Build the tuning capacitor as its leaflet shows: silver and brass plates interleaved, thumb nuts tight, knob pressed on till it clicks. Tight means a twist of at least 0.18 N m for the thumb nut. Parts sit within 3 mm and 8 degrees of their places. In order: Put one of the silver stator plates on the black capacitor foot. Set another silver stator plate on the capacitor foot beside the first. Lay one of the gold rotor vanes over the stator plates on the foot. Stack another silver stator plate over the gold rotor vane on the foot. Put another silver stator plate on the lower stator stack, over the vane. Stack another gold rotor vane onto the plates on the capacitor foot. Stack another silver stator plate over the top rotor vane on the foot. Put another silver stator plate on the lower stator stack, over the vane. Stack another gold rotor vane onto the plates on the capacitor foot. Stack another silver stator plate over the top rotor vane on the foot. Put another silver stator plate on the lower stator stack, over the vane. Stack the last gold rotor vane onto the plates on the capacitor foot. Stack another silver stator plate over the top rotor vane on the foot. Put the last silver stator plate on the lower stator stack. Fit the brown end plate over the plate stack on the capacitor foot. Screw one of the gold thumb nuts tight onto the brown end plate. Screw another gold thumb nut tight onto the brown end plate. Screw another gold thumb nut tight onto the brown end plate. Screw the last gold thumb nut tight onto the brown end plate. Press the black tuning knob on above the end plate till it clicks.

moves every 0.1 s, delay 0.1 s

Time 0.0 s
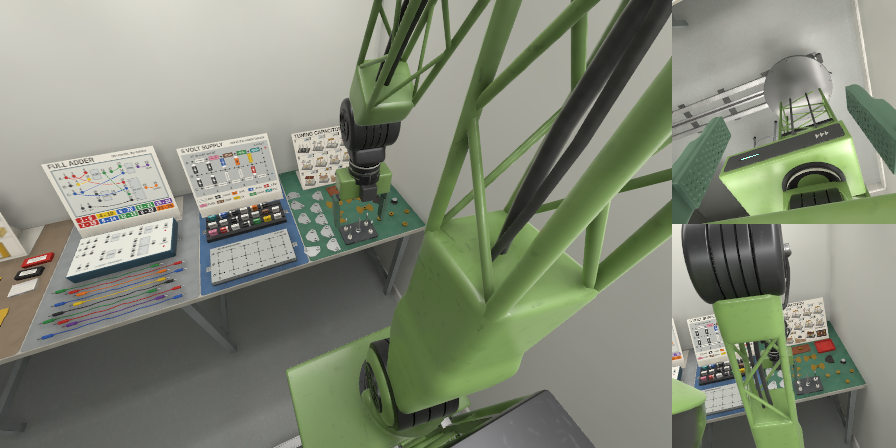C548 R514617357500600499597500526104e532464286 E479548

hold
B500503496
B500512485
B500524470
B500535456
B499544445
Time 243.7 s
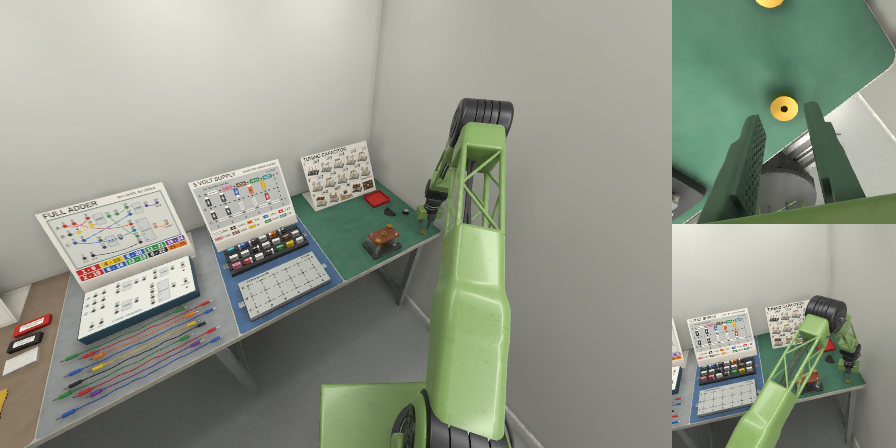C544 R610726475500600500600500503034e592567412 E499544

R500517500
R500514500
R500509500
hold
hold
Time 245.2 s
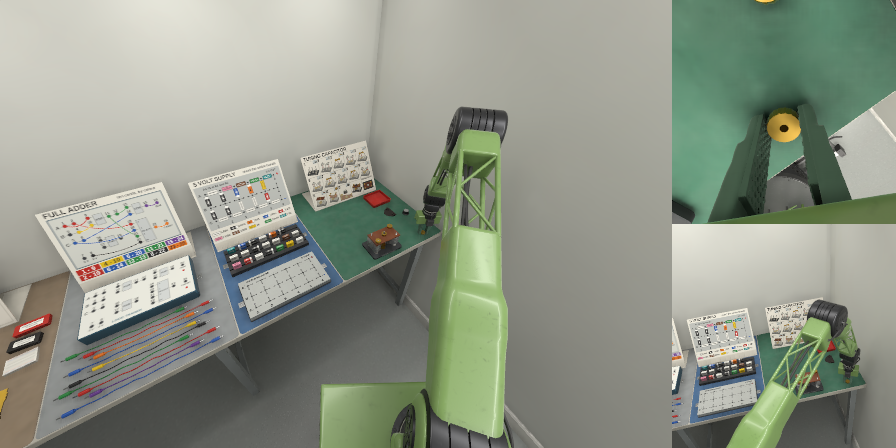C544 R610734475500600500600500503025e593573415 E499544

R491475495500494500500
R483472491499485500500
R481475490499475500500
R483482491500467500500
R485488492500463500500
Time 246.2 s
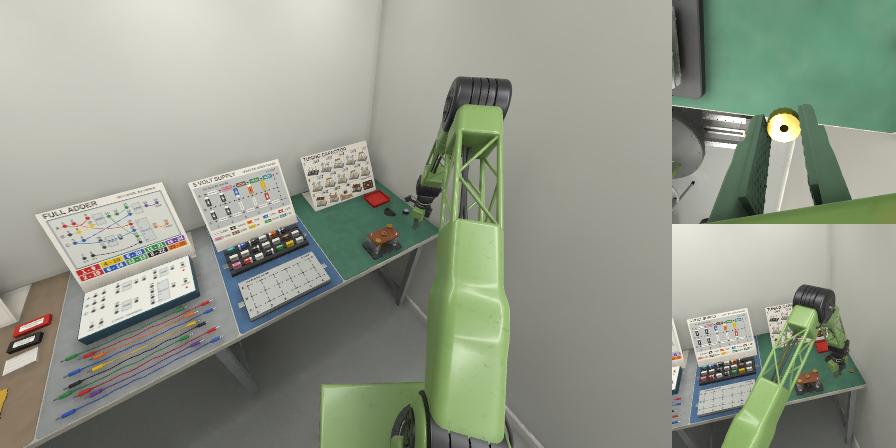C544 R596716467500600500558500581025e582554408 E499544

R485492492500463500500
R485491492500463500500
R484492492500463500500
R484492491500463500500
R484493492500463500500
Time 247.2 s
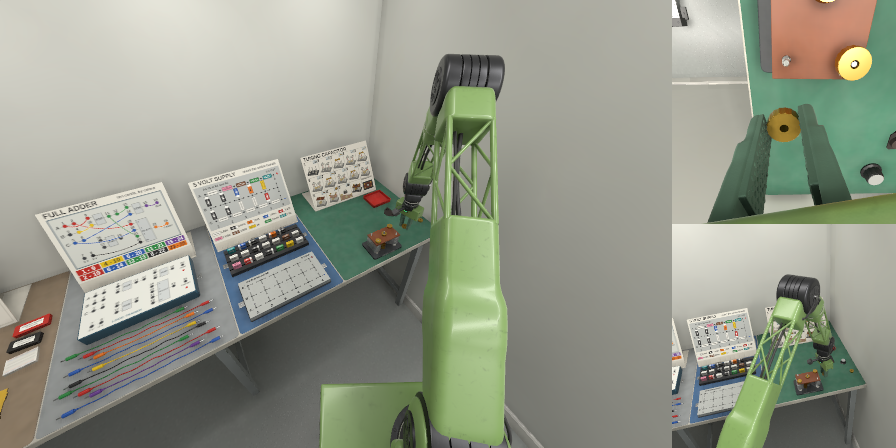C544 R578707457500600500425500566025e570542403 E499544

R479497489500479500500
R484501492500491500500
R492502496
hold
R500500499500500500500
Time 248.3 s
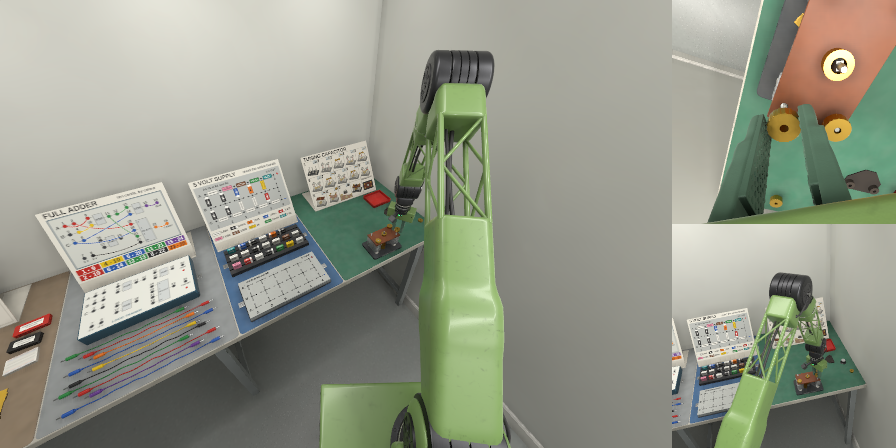C544 R570708453500600500410500544025e564541403 E499544

R500506500
R500505500
R500505500
R500506500
hold
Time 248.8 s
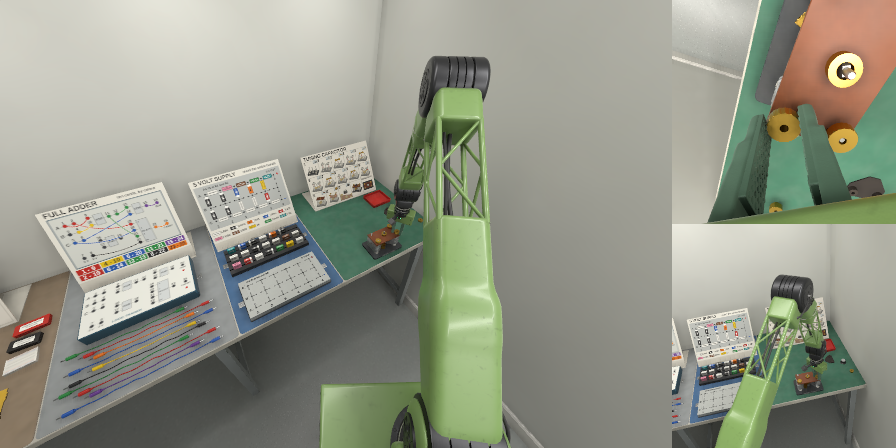C544 R570712453500600500410500544025e564543405 E499544

hold
R500501500500517500500
R500501500500534500500
R500501500500541500500
R500501500500542500500
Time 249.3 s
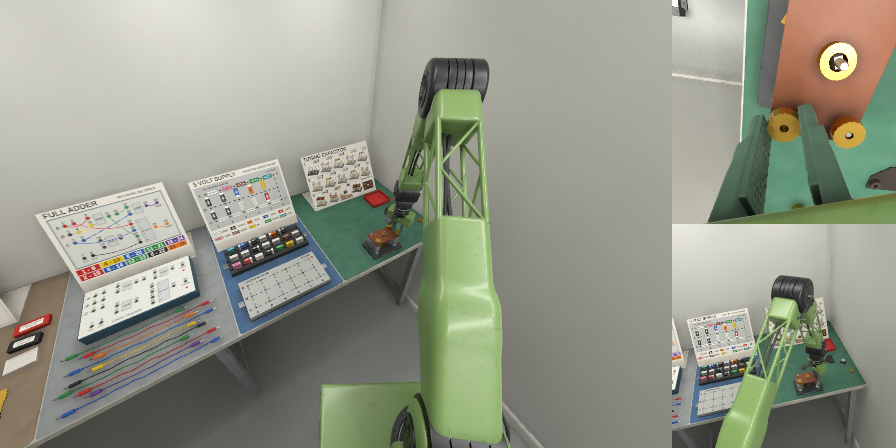C544 R570713453500600500419500558025e564544405 E499544

R500501500500543500500
R500501500500543500500
R500501500500542500500
R500501500500542500500
R500501500501542500500
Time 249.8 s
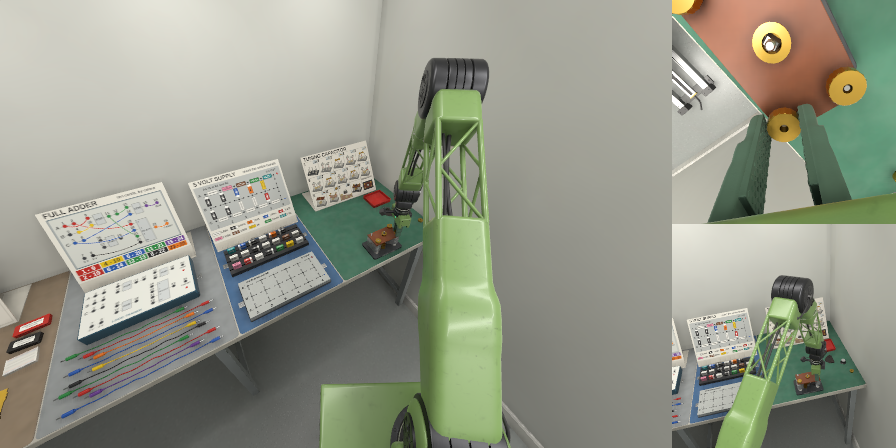C544 R570713453500600500491500600025e564544405 E499544

R500501500501542500500
R500501500500542500500
R500501500500542500500
R500501500500542500500
R500501500500542500500
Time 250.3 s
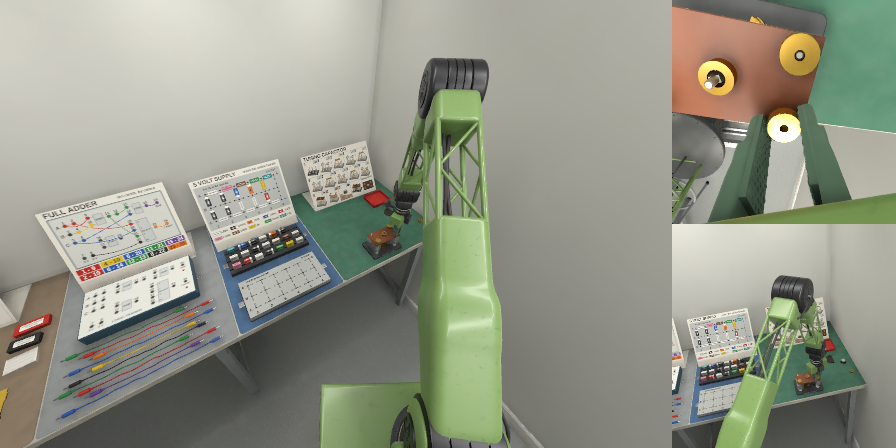C544 R570713453500600500565500576025e564544405 E499544

R500501500501542500500
R500501500501542500500
R500501500500542500500
R500501500500542500500
R500501500500541500500
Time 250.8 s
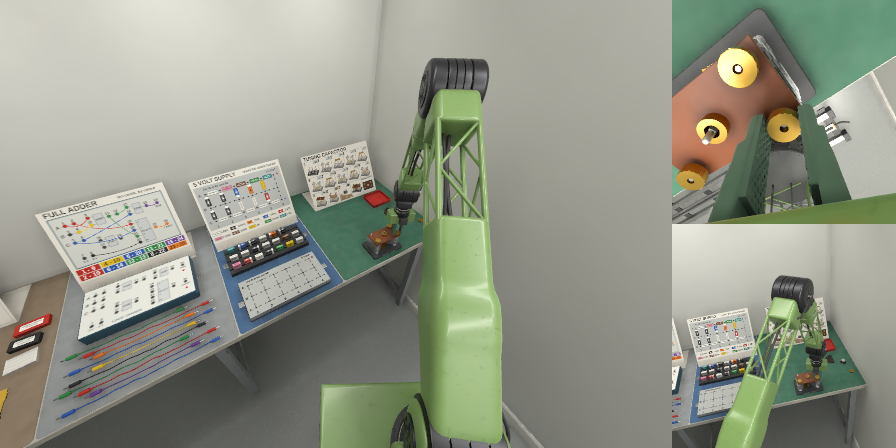C544 R570713453500600500600500508025e564544405 E499544

R500501500500541500500
R500501499501542500500
R500501499501542500500
R500501499500541501500
R500501499500541501500
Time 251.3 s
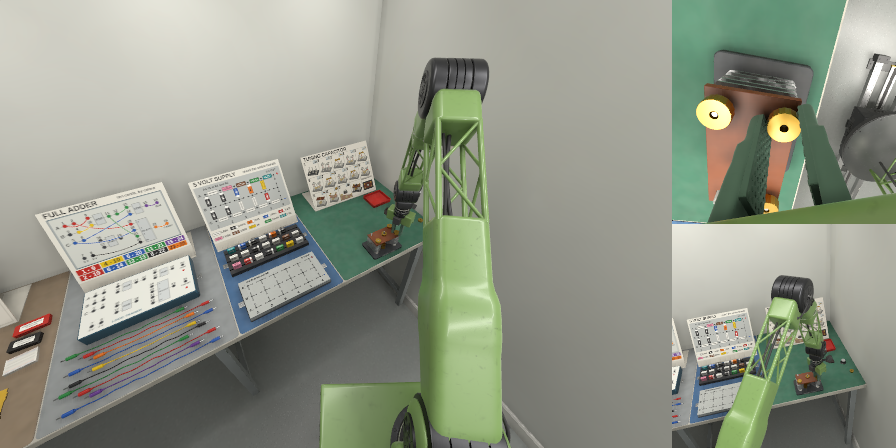C544 R570713453501600501581500441025e564544405 E499544

R500501499500542500500
R500501499500542500500
R500501499500542501500
R500501499500542501500
R500501499500541500500
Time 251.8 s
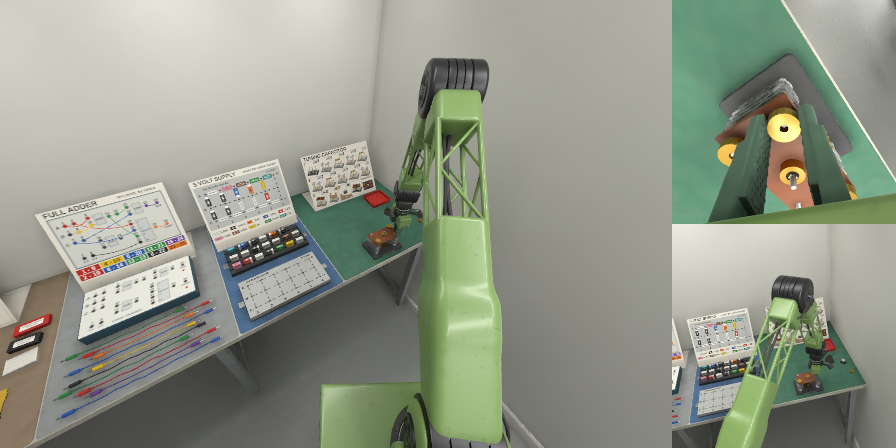C544 R570713453500600500516500401025e564544405 E499544

R500500499500541500500
R500500499500542500500
R500500499500542500500
R500500499500542500500
R500500499500542500500
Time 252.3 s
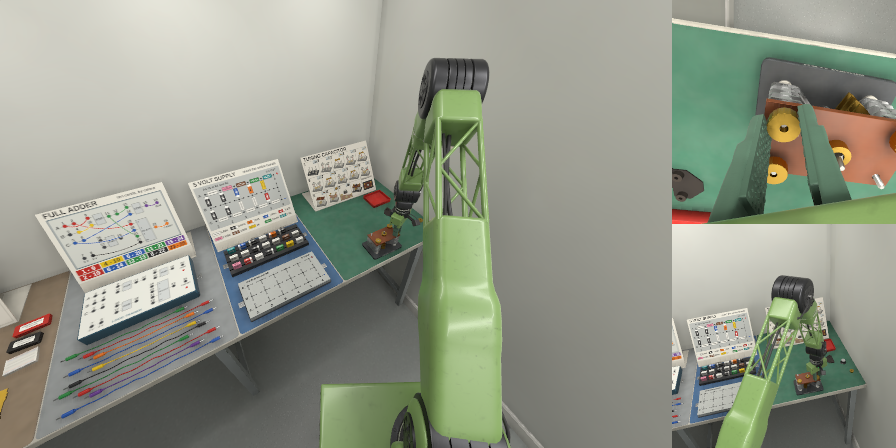C544 R570713453500600500435500424024e564544405 E499544

R500500499500541500500
R500500500500538500500
R500500500500524500500
R500500500500509500500
hold
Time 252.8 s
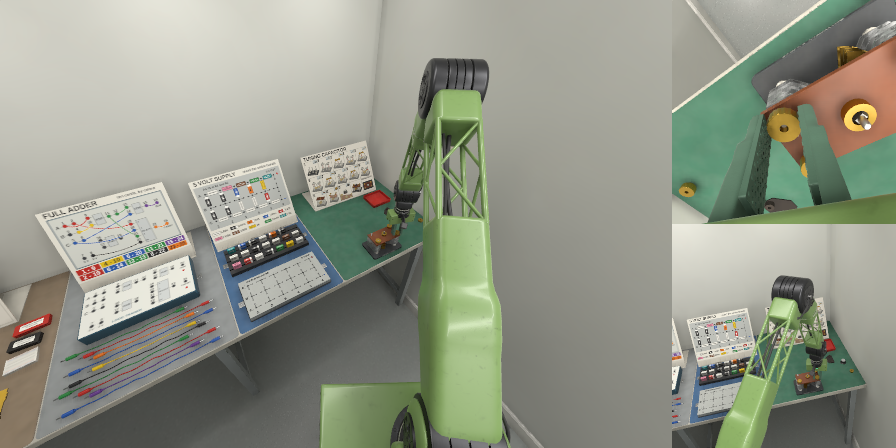C544 R570713453500600500402500481024e564544405 E499544

hold
R500500500500500500510
R500500500500500500507
hold
hold
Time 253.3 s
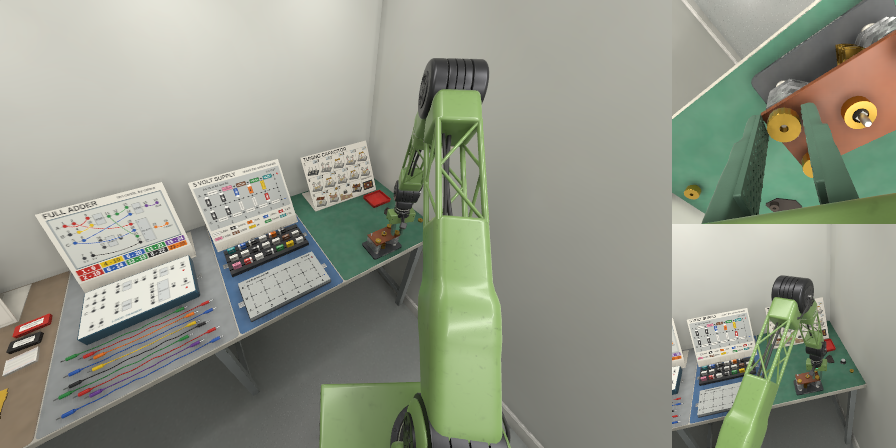C544 R570713453500600500402500483032e564544405 E499544

R500500500500497500500
R500500500500483500500
R500500500500467500500
R500500500500459500500
R500500500500458500500
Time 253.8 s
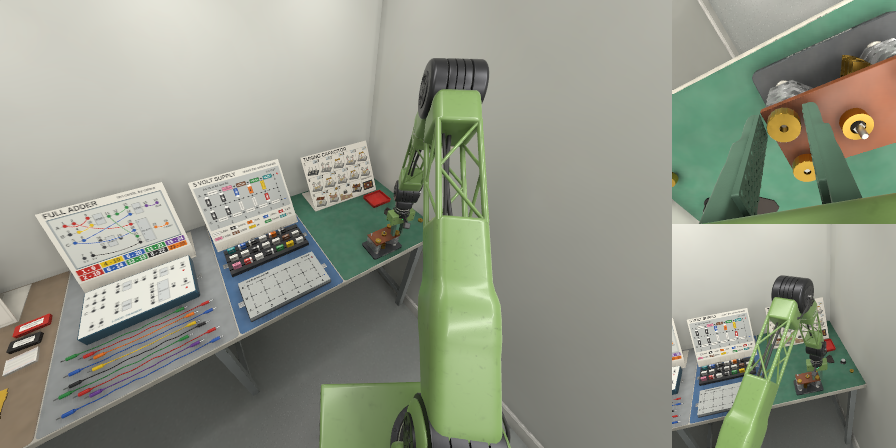C544 R570713453500600500406500466032e564544405 E499544

R500500500500459500500
R500500500500459500500
R500500500500458500500
R500500500500458500500
R500500500500459500500
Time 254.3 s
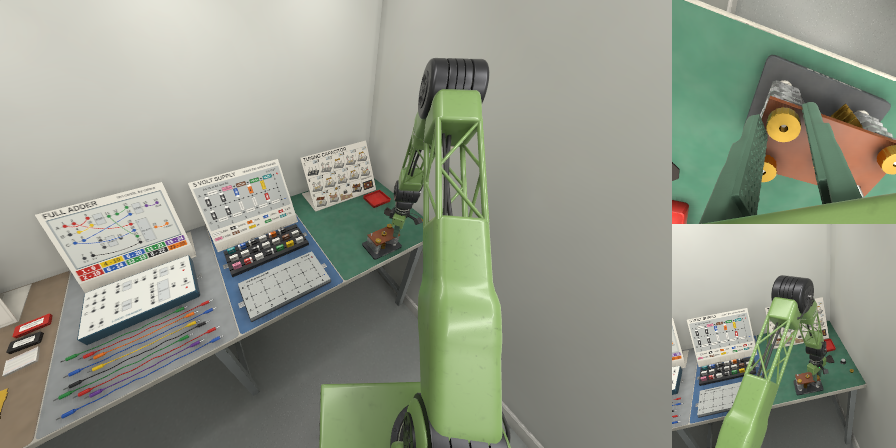C544 R570713453500600500466500406032e564544405 E499544

R500500500500459500500
R500500500500458500500
R500500500500458500500
R500500500500459500500
R500500500500459500500
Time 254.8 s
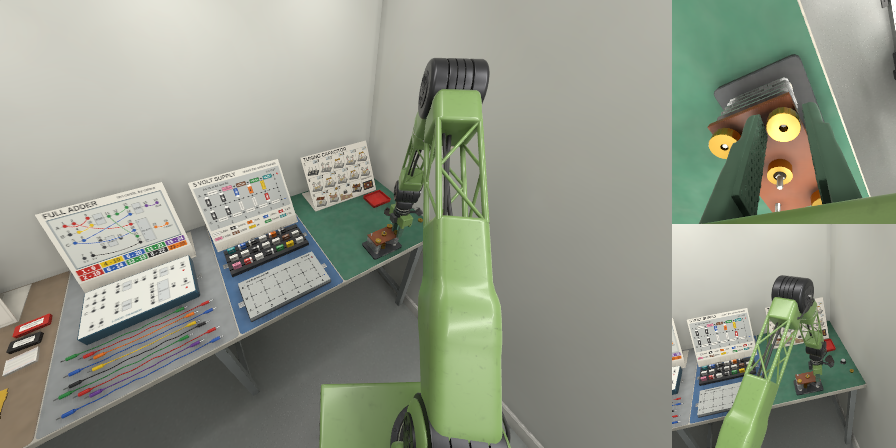C544 R570713453500600500535500406032e564544405 E499544

R500500500500458500500
R500500500500458499500
R500500500500459499500
R500500500500459500500
R500500500500458500500
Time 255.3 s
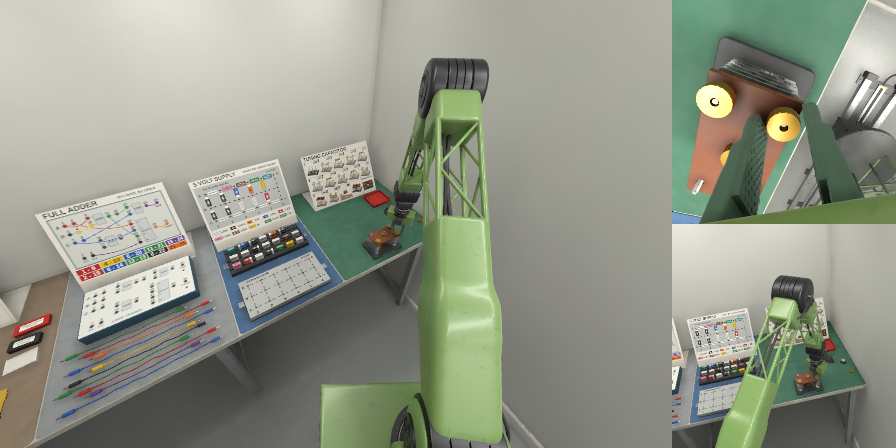C544 R570713453500600500594500465032e564544405 E499544

R500500500500458500500
R500500500500459500500
R500500500500459500500
R500500500500458500500
R500500500500458499500
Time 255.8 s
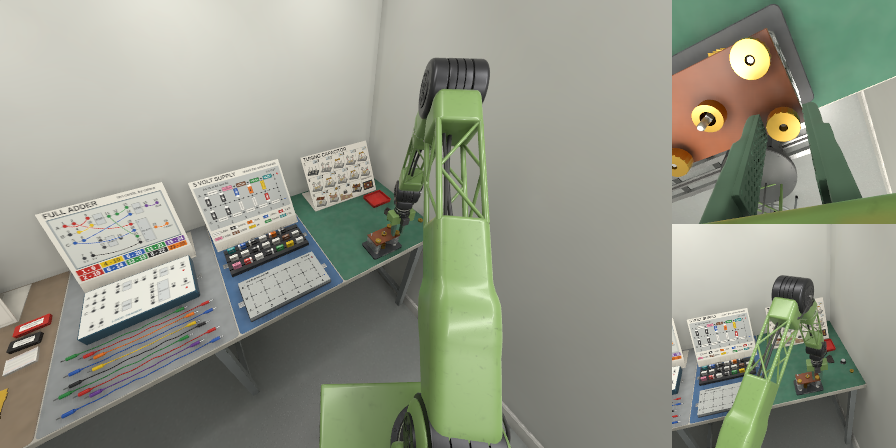C544 R570713453500600500594500534032e564544405 E499544

R500500500500459499500
R500500500499459500500
R500500500499458500500
R500500500500458500500
R500500500500459500500
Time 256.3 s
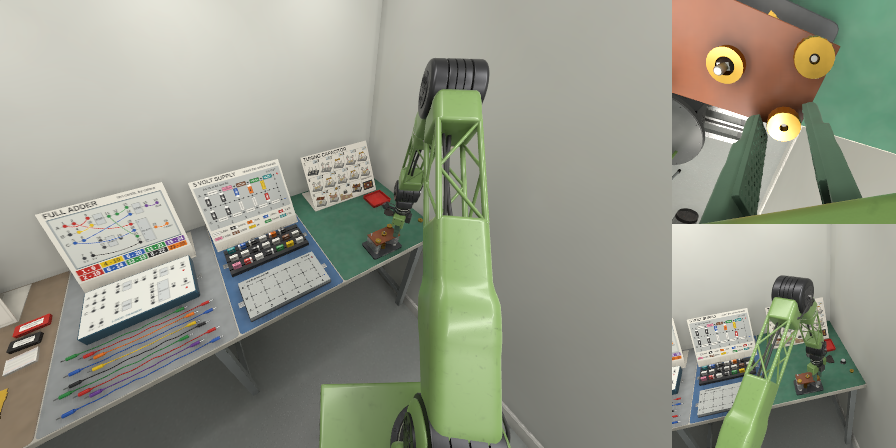C544 R570713453500600500535500594032e564544405 E499544

R500500500500459500500
R500500500500458500500
R500500500500458500500
R500500500500459500500
R500500500500459500500
